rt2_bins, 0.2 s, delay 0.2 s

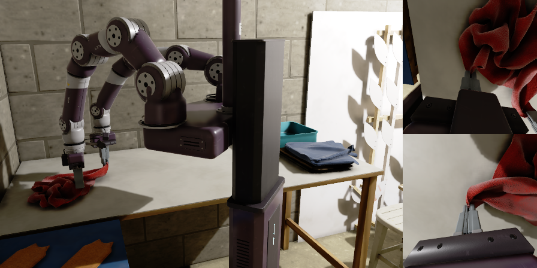R 546 -71 862, 0 0 -100, 45 89 0, 3. L 457 150 863, -1 0 -100, 73 -68 -1, 3. Base. Camera -442 915 1342, 45 -85 -27, -88 -47 -2

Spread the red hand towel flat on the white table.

0 129 113 128 128 128 120 254 136 115 128 128 129 121 255 123 127 135
